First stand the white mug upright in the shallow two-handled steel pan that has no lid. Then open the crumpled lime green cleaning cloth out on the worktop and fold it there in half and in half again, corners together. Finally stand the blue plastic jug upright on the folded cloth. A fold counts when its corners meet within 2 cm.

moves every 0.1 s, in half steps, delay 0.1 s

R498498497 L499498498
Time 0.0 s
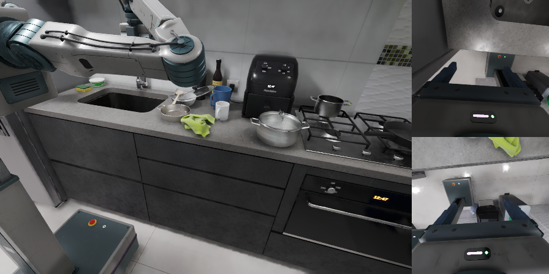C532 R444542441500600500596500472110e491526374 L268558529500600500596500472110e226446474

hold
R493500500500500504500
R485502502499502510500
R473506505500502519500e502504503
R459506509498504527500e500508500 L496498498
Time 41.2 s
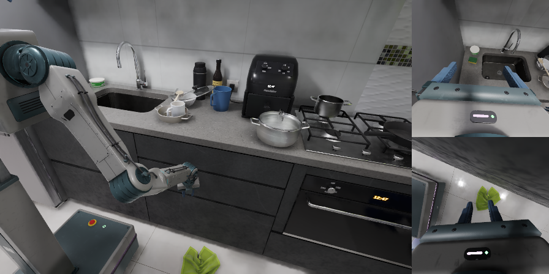C532 R486713435496598520598500519036e450612356 L264494527522558579596500473110e196475413

R500554500e502556499 L499554498e500558500
R500554500e502556499 L499554498e502558499
R499556498e500558500 L499556498e500560500
R499554498e502556499 L499554498e500558500
R499556498e500558500 L499556498e498560501
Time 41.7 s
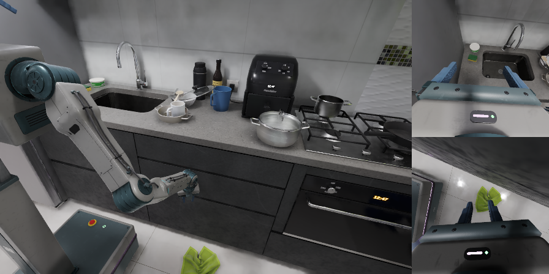C532 R486724435496598520598500519036e450623356 L264505527522558579596500473110e196487414

R500554500e500556500 L498554497e500558500
R500554500e500556500 L499554498e500558500
R500552500e502554499 L499554498e502556499
R499556498e500556500 L499556498e498558501
R499556498e500556500 L499556498e498558501
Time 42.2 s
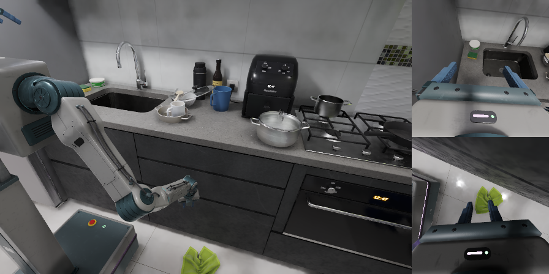C532 R486737435496598520598500519036e450637356 L264518527522558579596500473110e196500414

R499554498e500556500 L499554498e498558501
R500552500e500554500 L499554498e500556500
R500552500e502554499 L499552498e500556500
R500552500e502554499 L499552498e502556499
R500554500e500556500 L499554498e500558500
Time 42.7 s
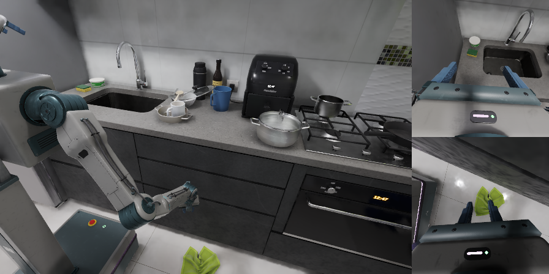C532 R486747435496598520598500519036e450646356 L264528527522558579596500473110e195509414

R500554500e502556499 L499554498e500556500
R499556498e500556500 L499556498e498558501
R499552498e502556499 L499554498e500556500
R500554500e500556500 L499554498e500556500
R500552500e500556500 L499554498e500556500
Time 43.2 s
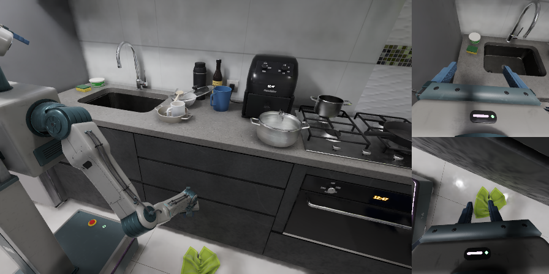C532 R485759435496598520598500519036e450659356 L264540527522558579596500473110e195522414

R500554500e500556500 L499554498e500556500
R500552500e502554499 L499552498e502556499
R500554500e502556499 L499554498e502556499
R499552498e501556497 L499552498e502556499
R499554498e500556500 L499554498e500558500
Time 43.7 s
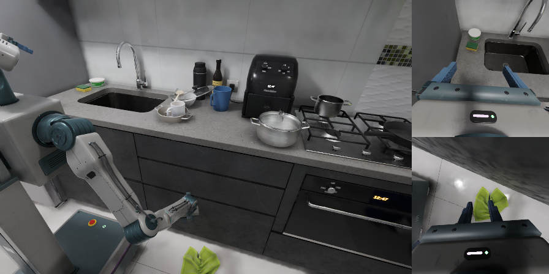C532 R486768435496598520598500519036e450668356 L264549527522558579596500473110e195531414

R499552498e500554500 L499552498e500556500
R500552500e500554500 L499552498e498556501
R500552500e500554500 L499552498e500554500
R500548500e503552498 L499548498e503552498
R500540500e507546493 L499540498e511546491
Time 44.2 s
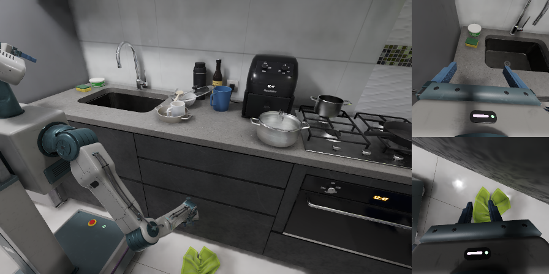C532 R486779435496598520598500519036e450678356 L264560526522558579596500473110e195541414

R500530500e507536493 L499530498e509536492
R500520500e504526495 L499520498e506526494
R500512500 Le502514499
L499506498
hold
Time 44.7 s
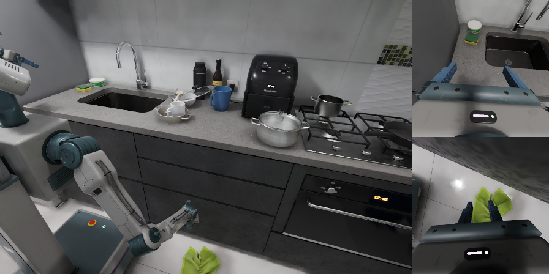C532 R486786435496598520598500519036e451685356 L264566526522558579596500473110e197548412

hold
hold
hold
R500504500e502506499 L499506498e498510501
R500516500e502518499 L499516498e498520501
R500530500e502534499 L499532498e500536500
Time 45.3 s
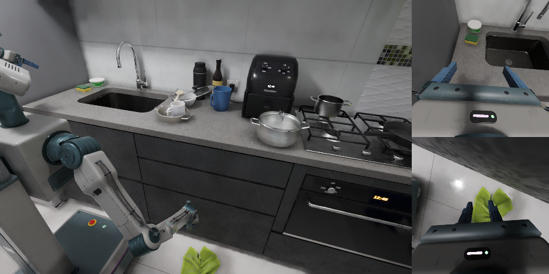C532 R486786435496598520598500519036e451686356 L264567526522558579596500473110e197548412

R500546500e498548501 L499546498e497550502
R499562498e493560504 L500562500e489564509
R499562498e493562504 L500562500e491564508
R499560498e495560503 L497560499e492562505
R500554500e498556501 L497556499e497558502
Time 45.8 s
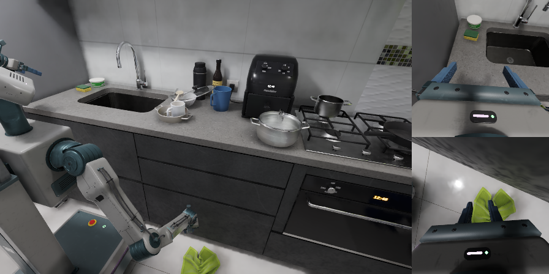C532 R486797435496598520598500519036e450695356 L264578526522558579596500472110e196558413

R500552500e502554499 L499552498e500556500
R500552500e502556499 L499552498e502556499
R500552500e502556499 L499552498e502556499
R500554500e502556499 L499554498e502556499
R500556500e500558500 L499556498e500558500
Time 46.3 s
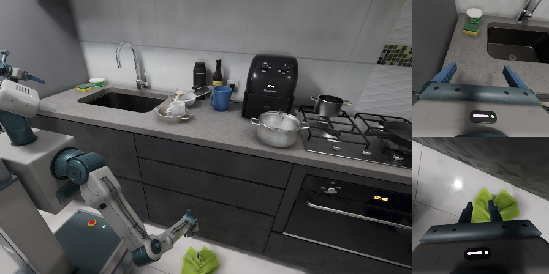C532 R486809435496598520598500519036e450708356 L264590526522558579596500473110e196571413

R500556500e500558500 L499556498e500558500
R500556500e500558500 L499556498e500558500
R500554500e501556497 L499554498e500558500
R499550498e502554496 L499550498e503554498
R499540498e507546493 L499542498e511546491
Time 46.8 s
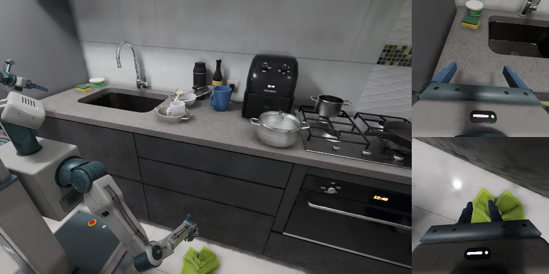C532 R486819435496598520598500519036e450717356 L264600526522558579596500473110e196580413

R500526500e506532494 L500526500e510530494
R500512500
hold
L499502498
hold
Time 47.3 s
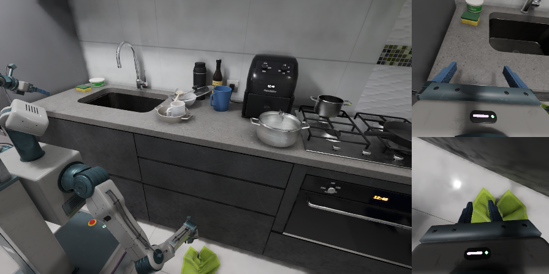C532 R486823435496598520598500519036e451723355 L264604526522558579596500473110e197585412

hold
hold
R501502502
R503522505500498500500
R505546511500496500500
R509578518500494500500
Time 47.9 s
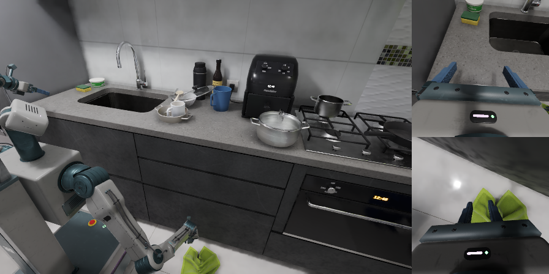C532 R486824435496598520598500519036e451724356 L264604526522558579596500473110e197586412

R510600524500492500500
R510608524500490500500
R507602522
R502584515502494499500
R500564507
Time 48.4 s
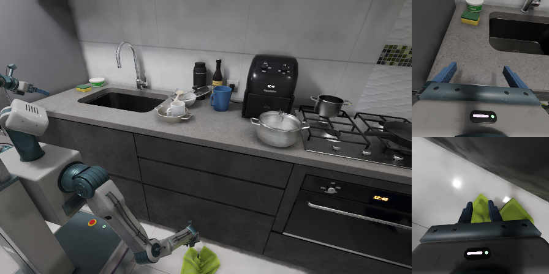C532 R488844439494598520597500525036e443736376 L264604526522558579596500473110e197586412

R499550503 L499498498
R500538500
R500526500
hold
hold
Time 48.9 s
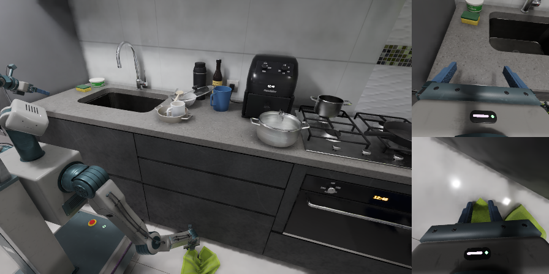C532 R488853440494598521597500526036e441739383 L264604526522558579596500473110e197586412

R500498500500500500490
R500498500500500500490
R500498500500500500490
hold
R500498500500500500490
R500498500500500500490
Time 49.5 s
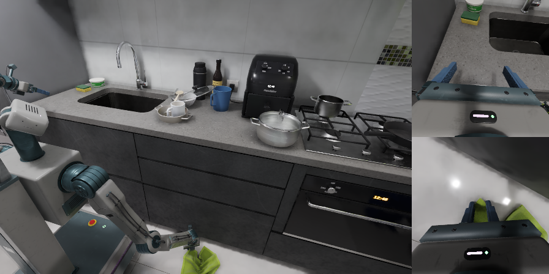C532 R488854440495598521597500526026e441739384 L264604526522558579596500473110e197586412

R500498500500500500492
R500498500500500500492
hold
R500498500500500500495
hold
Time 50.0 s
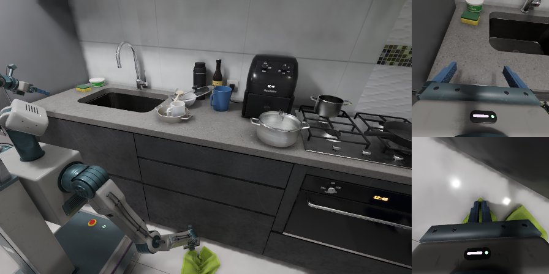C532 R488853440495598520597500526006e441739384 L264604526522558579596500473110e197586412

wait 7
R500498500500500500536
hold
hold
hold
hold
hold
hold
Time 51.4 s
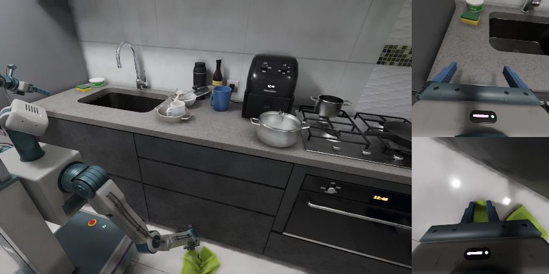C532 R488853440495598520597500526036e441739384 L264604526522558579596500473110e197586412

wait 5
R500500500
R500506500
R498508501500500500490
R498506501500500500490
R498504501500500500490
hold
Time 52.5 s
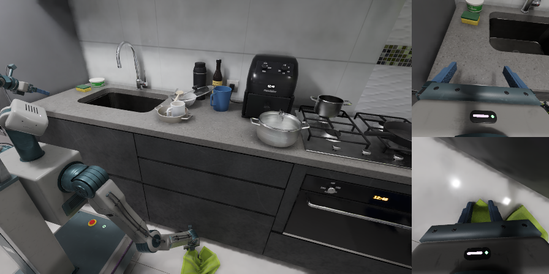C532 R488854440495598520597500526028e441739385 L264604526522558579596500473110e197586412

R499504498500500500490
R499504498500500500490
R499504498500500500491
R499504498500500500491
R497504499500500500495
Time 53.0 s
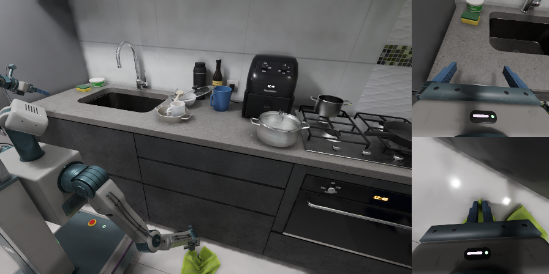C532 R488854440495598520597500526009e441739385 L264605526522558579596500473110e197586412

hold
hold
hold
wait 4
R500478496498502501500
R499452491497504499500
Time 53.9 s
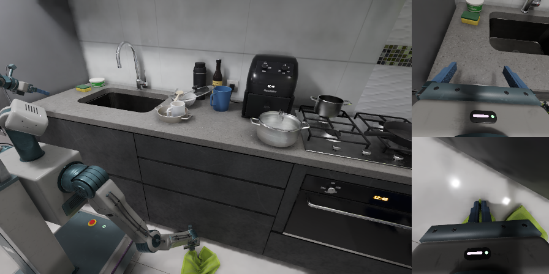C532 R488854440495598520597500526005e441739385 L264604526522558579596500473110e197586412

R503420486494506499500
R506396482492510498500
R510380478487514499500
R512370474485518498500
R516364469480524498500
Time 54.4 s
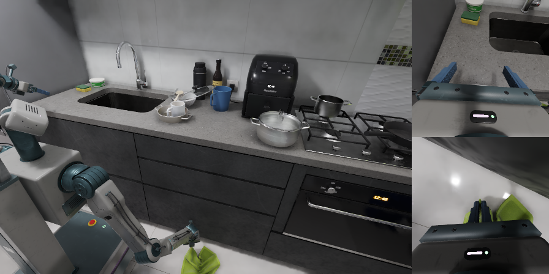C532 R489838437497599515598500520005e445734371 L264604526522558579596500473110e197586412

R518358465477528498500
R519356462476530499500
R518354461474530500500
R518354461474530500500
R517358463473528503500
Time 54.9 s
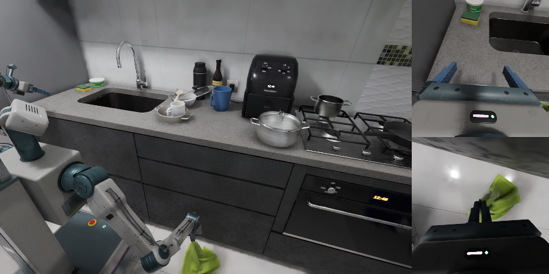C532 R493807429500600498600500499005e461713355 L264604526522558579596500473110e197586412

R515376467478526502500
R512400474480520503500
R506434482488514503500
R504464491
hold
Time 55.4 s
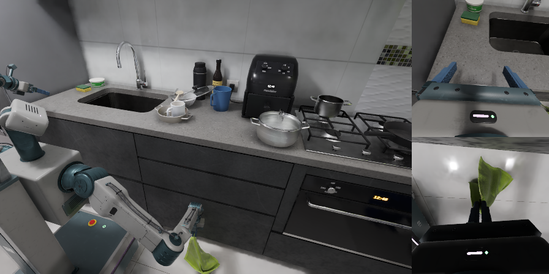C532 R495789425498599487599500486005e474694354 L264604526522558579596500473110e197586412

hold
hold
hold
hold
R500492500 L499492498
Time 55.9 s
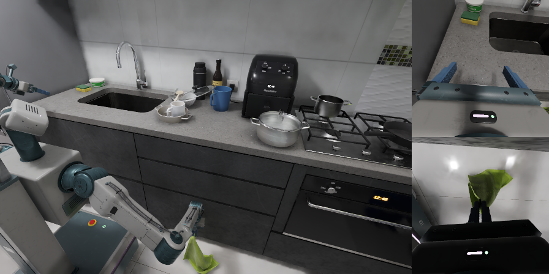C532 R495789425497599486599501486005e474694355 L264604526522558579596500473110e197586412

R500484500e500486500 L499484498e498488501
R500472500e500476500 L499472498e498478501
R500460500e497464499 L497462499e495466503
R500450500e497454499 L497452499e497456502
R499440498e502442499 L497442499e500446500
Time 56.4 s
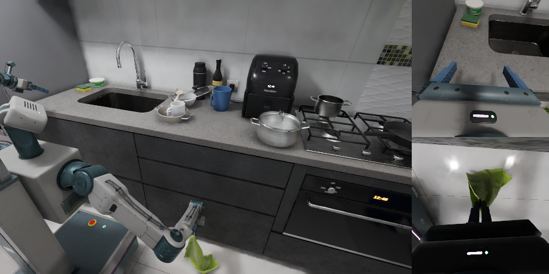C532 R495785425497599486599501486005e474690355 L264600526522558579596500473110e197583412

R499432498e504430500 L499432498e505436497
R499426498e509422499 L499426498e507432493
R500426500e507426500 L499428498e508432495
R498432501e503434501 L499434498e503438498
R498436501e500440500 L499438498e500442500
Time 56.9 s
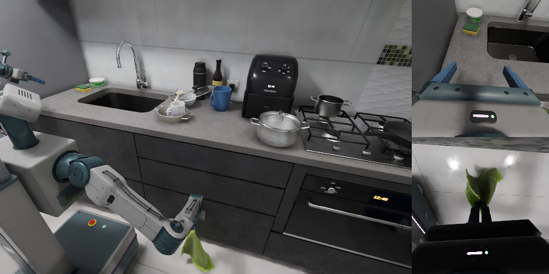C532 R495770425498599486599500486005e475674355 L264586526522558579596500473110e198568411

R498438501e500442500 L497440499e498442501
R500438500e500440500 L497438499e500442500
R499440498e500444500 L499442498e498444501
R499440498e500442500 L499440498e500442500
R499440498e497444499 L499442498e498444501
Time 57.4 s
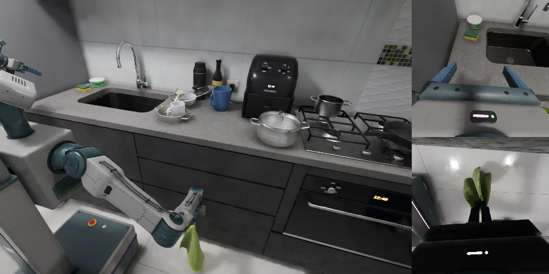C532 R495760425498599486599501486005e475665355 L264575526522558579596500473110e198558411

R500438500e500442500 L497440499e498442501
R500436500e500440500 L497438499e500442500
R500438500e500442500 L499440498e498442501
R500438500e500440500 L499438498e500442500
R499438498e500440500 L499438498e500442500
